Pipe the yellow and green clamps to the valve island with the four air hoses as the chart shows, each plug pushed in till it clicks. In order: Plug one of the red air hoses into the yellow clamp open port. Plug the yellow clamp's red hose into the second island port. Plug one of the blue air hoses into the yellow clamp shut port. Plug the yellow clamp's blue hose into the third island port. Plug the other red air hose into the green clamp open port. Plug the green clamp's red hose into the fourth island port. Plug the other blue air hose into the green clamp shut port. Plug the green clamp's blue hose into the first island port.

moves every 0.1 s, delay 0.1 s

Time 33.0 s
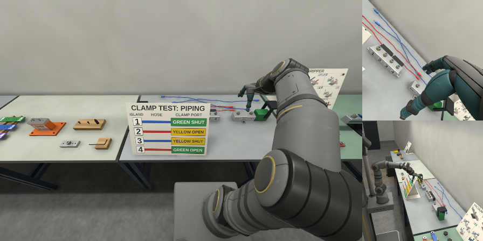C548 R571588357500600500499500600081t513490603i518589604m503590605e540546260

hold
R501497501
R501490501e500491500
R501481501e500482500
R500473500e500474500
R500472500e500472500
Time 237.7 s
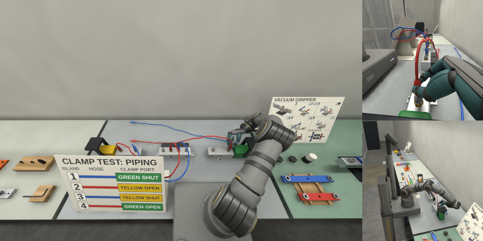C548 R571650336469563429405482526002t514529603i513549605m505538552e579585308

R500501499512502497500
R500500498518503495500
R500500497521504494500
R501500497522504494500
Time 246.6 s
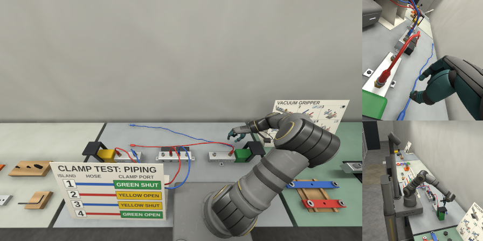C549 R575646344480598492405483525016t513519604i513560605m505536562e575562289

hold
hold
hold
R497491502501499500500
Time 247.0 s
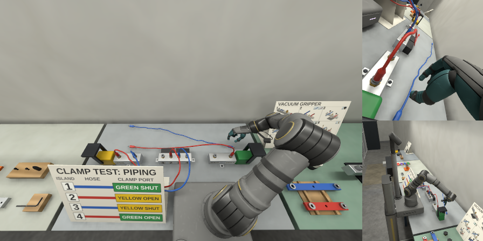C547 R574642341480598493405483526016t513519604i513560605m505536562e573558287

R492481501503497500500
R482470500506494500500
R472464499509492499500
R460461497512489498500
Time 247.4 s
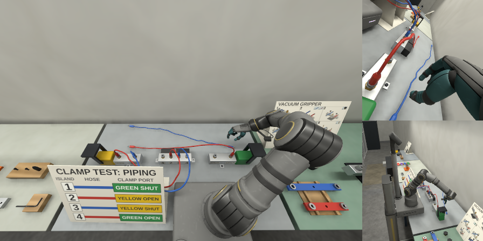C547 R571637341480598495404482523016t513519604i513560605m505536562e570556285

R450460496515486497500
R442464495515484497500
R438468495515482496500
R436473495514481495500
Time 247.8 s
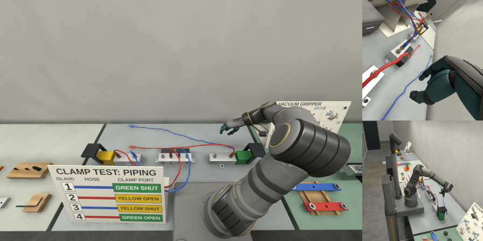C547 R557624341484598508402483506016t513519604i513559605m505536562e558548277

R434477496513480495500
R433482497512480495500
R432486498511480495500
R432490498510480494500
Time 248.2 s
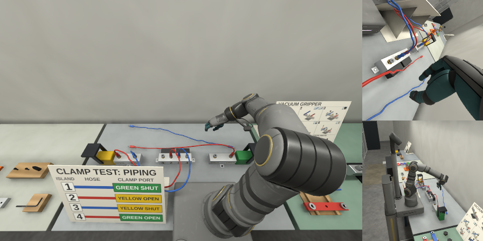C547 R535616340487597520402490482016t513519604i513559605m505536562e545544269

R431492499509479495500
R431496499507479495500
R431500500506478496500
R432504501506478497500
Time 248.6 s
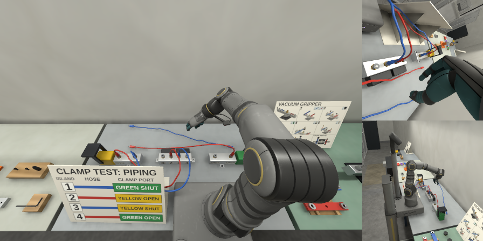C547 R512613340488596527409500459016t513519604i513559605m505536562e539543267

R432507501505478498500
R433511502504478499500
R433514503503478500500
R434518504503478501500
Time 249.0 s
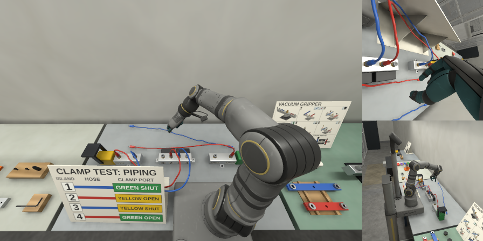C547 R489615340485595528422506438016t513519604i513559605m505536562e542545276

R436522505503478503500
R438527505502478505500
R440531506502478506500
R442536506501479508500
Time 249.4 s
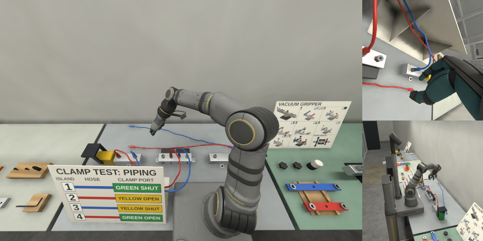C547 R468622341476593526440507420016t513519604i513559605m505536562e540553294

R445540506501479509500
R448544506501480511500
R452548507501480513500
R456552507502481515500
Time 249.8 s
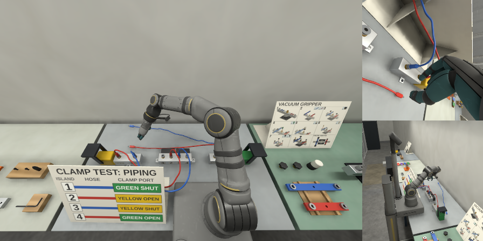C547 R448634342462590519461503408016t513519604i513559605m505536562e531568310

R461554507502483516500
R469552506502486515500
R476547505501489513500
R484539504501493509500
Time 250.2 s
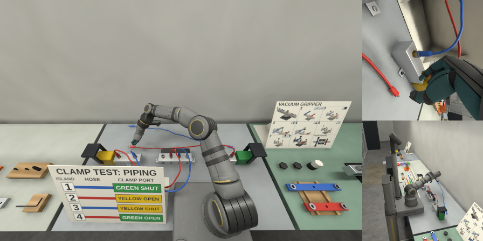C547 R432652344442581509483499402016t513519604i513559605m505536562e519592319

R490529503501496506500
R495517502
hold
hold
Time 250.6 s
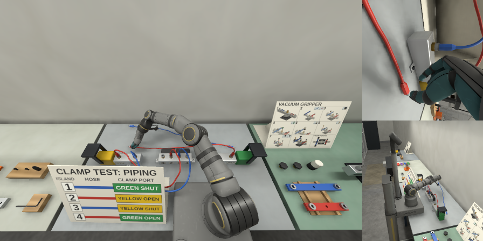C547 R428661345437577507488499401016t513519604i513559605m505536562e516600320

hold
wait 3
R502499500500500501500
hold
hold
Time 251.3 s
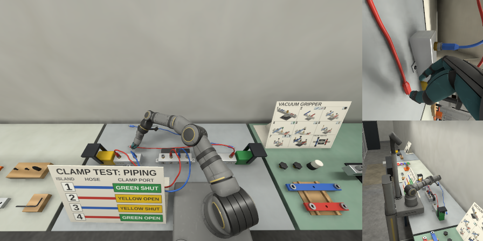C547 R428662345436577507488499401016t513519604i513559605m505536562e515600320

hold
R499506501500499500500t500502500i500498500
R496513502500498500500
R495517502t500505499i500495499m500500498
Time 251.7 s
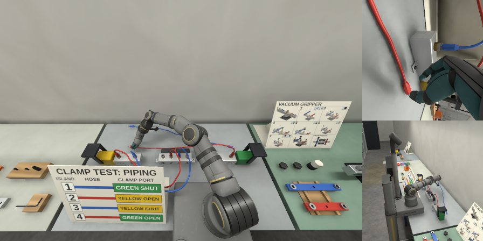C547 R428662345436576507488499401015t513520604i513559605m505536562e516600320

R495516501t500503500i500497500m500501500
R497512501t500503500i500497500m500500499
R498508500t500500501i500500501m500500501
R499504500t500501500i500498500
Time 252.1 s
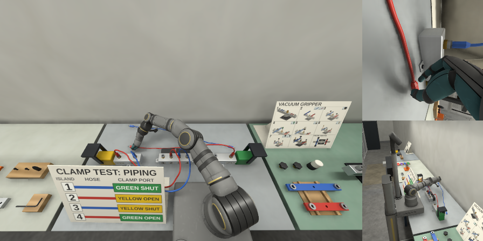C547 R426667346436576506490499401010t513524604i513555605m505537562e511606318

Rt500499500i499500500
hold
hold
R501500501
Rt500502500i501497500
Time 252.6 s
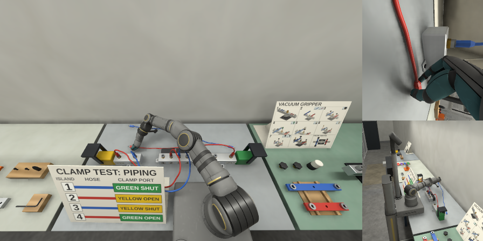C547 R426669346436576506490499401010t513523604i512555605m505536562e511608318

Rt500505500i501495500
Ri500495500
Rt500504500i500494500
Rt500504500i500494500
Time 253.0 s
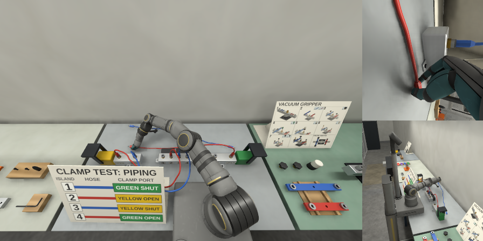C547 R426669346436576506490499401005t513526604i513552606m505536562e510608318

Rt501505499i501494498
Rt502515495i503485494m500500498
Rt503524490i505476488m500500497
Rt502519492i503482491
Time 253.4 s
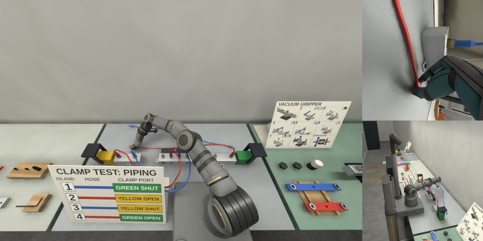C547 R426669346436576506489499401003t513528605i513549606m505537562e510608318

Rt502519492i503480491m500500497
Rt502516493i501483492m500500497
Rt504519493i498481491
Rt507521491i501479489m500500497
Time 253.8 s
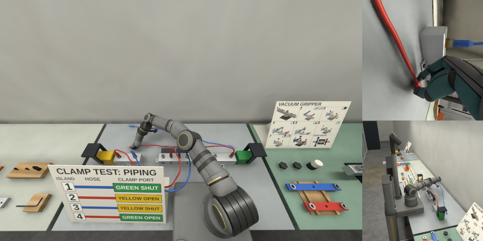C547 R426668346436576506489499401001t510529604i516549605m505537558e510608318

R501499500t506516494i503486494
Rt506517493i502484493m500500498
Rt505520492i502482492m500500498
Rt505522491i502479490
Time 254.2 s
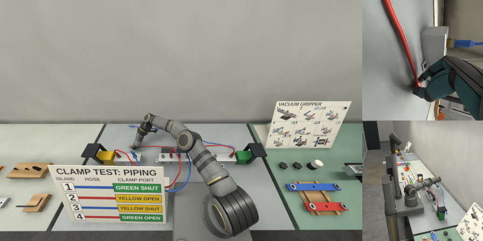C547 R426668346436576506489499401002t512528604i515549605m505537555e510608318

Rt505524489i503477488m500501498
Rt504520492i504481492
Rt503512496i502489496
Rt503511497i502490497
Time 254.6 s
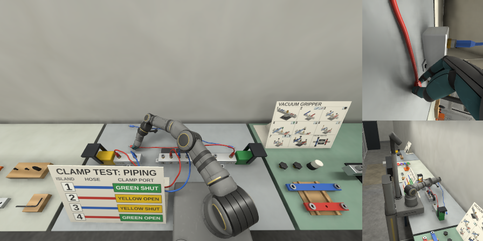C547 R426669346436576506489499401002t513529604i513549605m505537553e511608318

hold
R501495501500500501500
R502485501500499502500t502512496i501487495
R502472502500498505500t502511496i502488495
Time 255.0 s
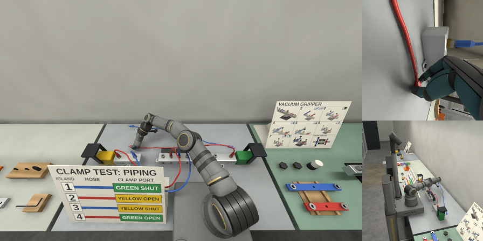C547 R426668346436576506490499401003t514528604i514550606m505538553e511608318

R504458503500497507500i502489496
R505447504501497508500
R508438505501496508500
R510433505500497508500
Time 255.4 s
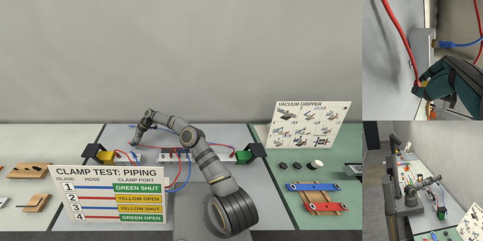C547 R426657347431572505492499400003t515528604i513549605m505538553e514602319

R512430505500497508500
R514430505500498507500t500513496i502486495
R516430505500499506500t501516494i503484493
R518430504500500505500t501515495i503485494
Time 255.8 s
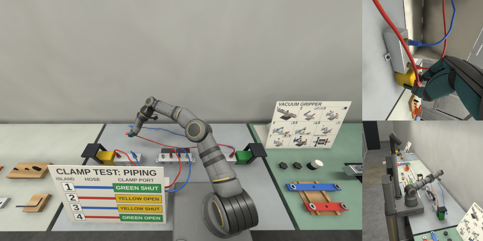C547 R429634349425566503495499400003t515528604i513549605m505538553e520591319

R520431503500501504500t501516494i503484493
R522432503500502503500t500513496i501487495
R524432502500503502500t501512496i501488496
R526433501499504501500t501511496i501489496
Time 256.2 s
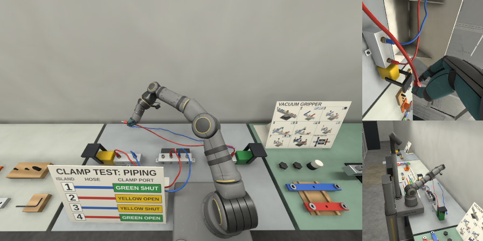C547 R435612350422562504494499400003t514528604i514549605m505538553e525581318

R528433499499506500500t501514495i502487495
R531435498499507498500t501512496i501488495
R533436497500509496500t501514495i502485494
R536437496499511494500i502486495
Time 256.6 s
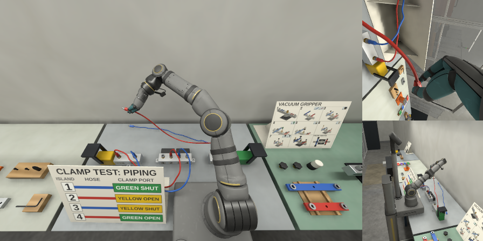C547 R444590350422562509488499401003t514528604i513549605m505538553e531572313

R538438494499513493500i502485494
R540441492497515491500i502486495
R542445489496516489500i503485494
R542451488495518487500t501517494i503483493
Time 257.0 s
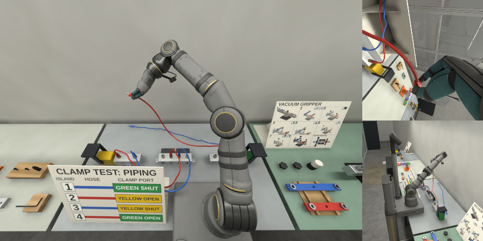C547 R456569349429568519474499403002t513528604i513549605m505538553e537562306

R540457487494519486500t502519492i504480491
R537465487493519486500t502522491i504478490
R535472487492519486500t503524490i505476488
R532479488491518486500
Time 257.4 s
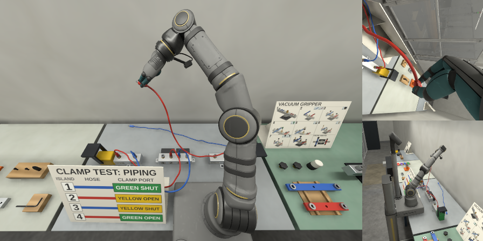C547 R470555345445579527454499411002t513529604i513549605m505538553e539555298

R531484488491518486500t503524489
R528489489490518486500
R527493489489518486500
R525497489488518487500
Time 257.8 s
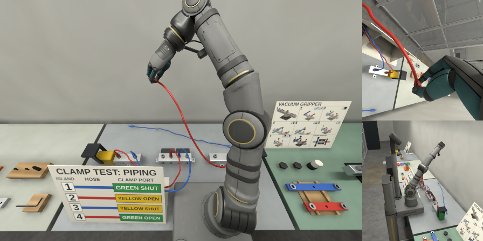C547 R481549341464589528436499423002t513529604i513549605m505538553e540552293

R524501490487517488500
R522505490486517488500
R521508491485516489500
R519510492486515490500
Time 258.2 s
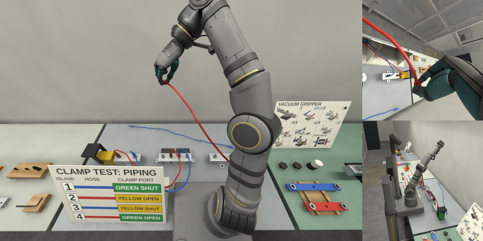C547 R489549337483596520422499437001t513529604i513549605m505538553e541550289

R517511493487513491500t501517493i503481491
R513510495490511493500t500509497i502488496
hold
Rt503510497
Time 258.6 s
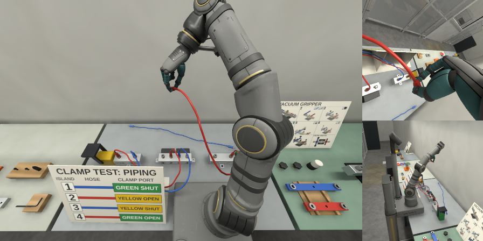C547 R495552334495600507413499451002t512529604i518549605m505538553e543548285

Ri500489496
hold
hold
hold
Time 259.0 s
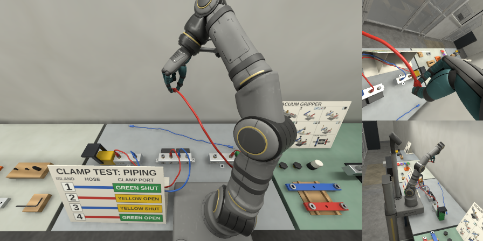C547 R496553334497600505412500453003t513528604i513549605m505538553e543548285

hold
hold
hold
hold
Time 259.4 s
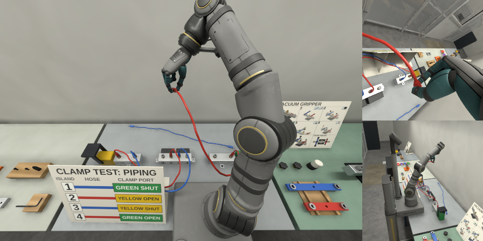C547 R496553334497600505412500453003t514528604i513549605m505538553e543548285

hold
hold
hold
hold
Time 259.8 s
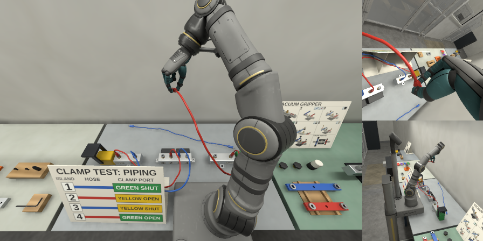C547 R496553334497600505412500453003t514528604i513549605m505538553e543548285

hold
hold
hold
hold
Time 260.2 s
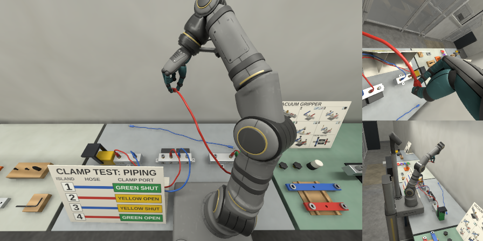C547 R496553334497600505412500453003t514528604i513549605m505538553e543548285

hold
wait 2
Rt500511497
hold
hold
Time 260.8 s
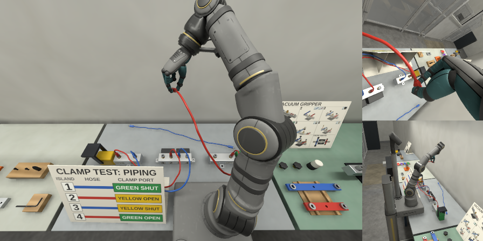C547 R496553334497600505412500453003t513528604i513549605m505538553e543548285

hold
hold
hold
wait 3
R504505499496503499500
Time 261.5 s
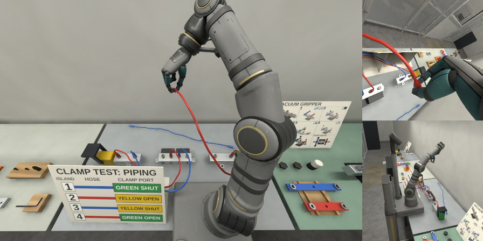C547 R496553334497600505412500453003t513528604i513549605m505538553e543548285

R508510498492507497500
R512517496488511495500
R515522495485513493500
R515527494483514493500
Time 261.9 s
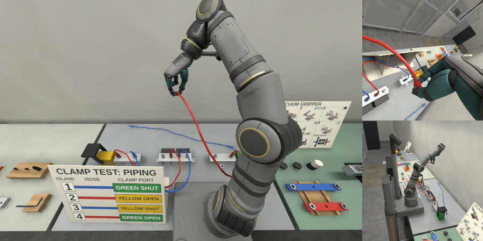C547 R498557332501600496408499460003t513528604i513549605m505538553e544547283

R516531495482514493500
R515536495481514494500
R515539496480514495500t501512496i502488495
R514544496480514496500t502515495i503485494
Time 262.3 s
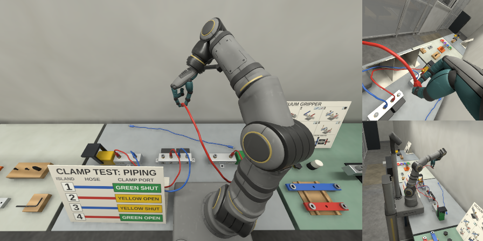C547 R503567330506597475403499476003t513528604i513549605m505538553e544546279

R514549496480513496500t502518493i503483492
R513555496479512497500t503520491i504481491
R512560496479512497500t503522490i504478490
R510564497479511498500t503524489i505476488
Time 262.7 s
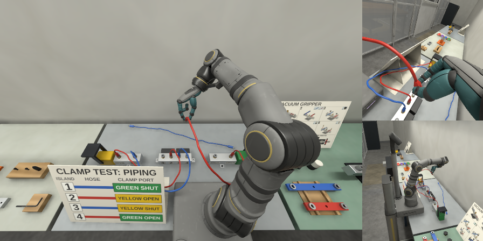C547 R507584328504588452400499491002t513529604i513549605m505538553e545545278

R509568497480510499500
R507570497482508499500
R505571497483506500500
R502570498486504500500
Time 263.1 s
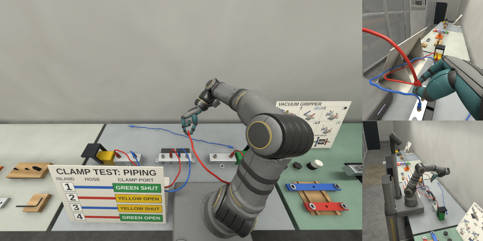C547 R510606326499574433400500502002t513529604i513549605m505538553e550548285

R501569498488503500500
R500563499491502500500
R500555500493502500500
R500543501496501500500
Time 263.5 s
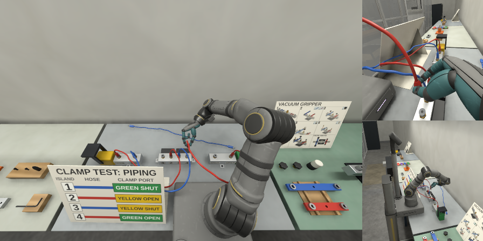C547 R510628325496564423400500505002t513529604i513549605m505538553e556557297

R500531501
R500518500
R500508500500500500500
Rt502517493i503482492
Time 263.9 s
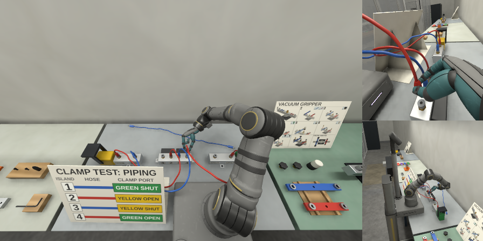C547 R510638325495562421400500506002t513529604i513549605m505538553e558563304

Rt501509497i502489496
hold
Rt504509497i497488495
Ri500489496
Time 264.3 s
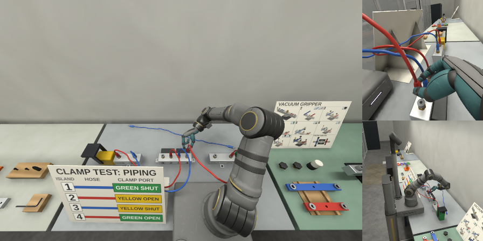C547 R510638325495561421400500506002t511528604i515549605m505538553e558563304

hold
hold
hold
R501504499
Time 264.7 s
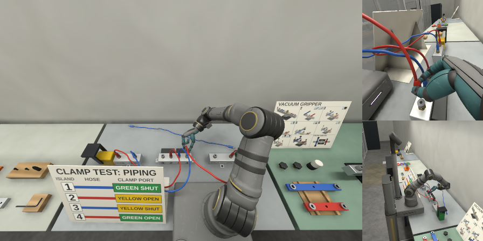C547 R510638325495562421400500506003t514528604i514550605m505538553e558563304

R501508499500500501500
R501511498
R501511498500500502500
R501511499
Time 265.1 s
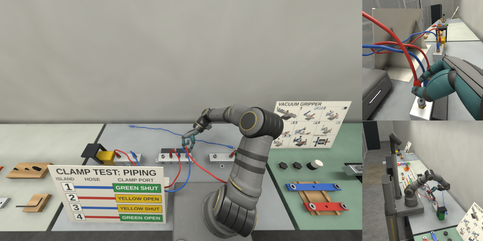C547 R510641325495561421400500506003t514528604i514550605m505538553e558564305

R501511500
R501509500
R501507500
R500505500
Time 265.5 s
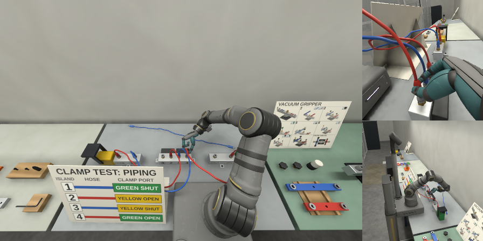C547 R510644324494561421400498506003t514528604i514550605m505538553e559566307

R500504501
R500503501
R501504501t499512496i501487495
Rt499514495i502485494
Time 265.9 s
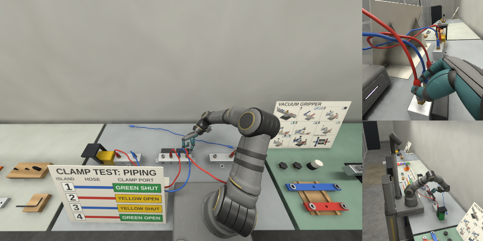C547 R510646324494561421400498506003t515528604i514550605m505538553e559567307

Rt499517494i503482492
Rt500519493i504480491
Rt499521491i503478489
Rt499523490i504475488
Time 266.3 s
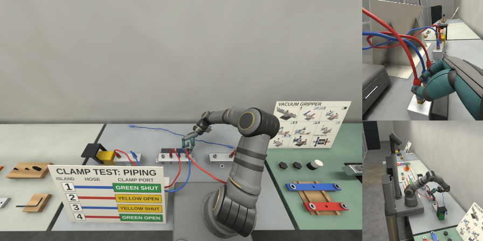C547 R510646325494561421400498506002t516529604i513549605m505538553e559568308

hold
hold
R501500500i504475487
R500499501
hold
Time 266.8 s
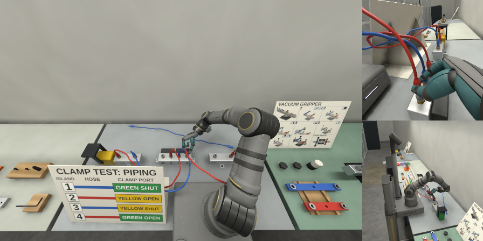C547 R510646325494561421400498506001t516530604i514549605m505538553e559568308

hold
R499500500
R498500500
hold
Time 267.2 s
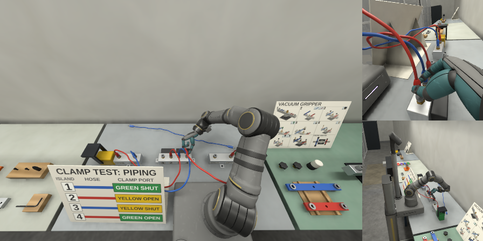C547 R509646325494561421400498506002t515529604i514549605m505538553e559567308

R498500500
Rt499520492i504478489
Rt499521491i504476488
R500501500t499523490i505475487
